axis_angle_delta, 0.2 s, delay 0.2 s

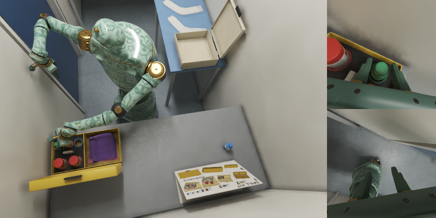R 321 -395 164, 0 0 -100, -26 -97 0, 46. L 705 -141 89, 55 -44 -71, -64 -77 -1, 43. Base. Camera 654 485 1304, -36 -10 -93, -44 90 7

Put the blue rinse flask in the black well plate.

right position: 0.0 0.0 0.0
left position: -2.1 4.1 4.1; rotation: -0.18 0.59 0.79 3.6
base: 0.0 0.0 0.0
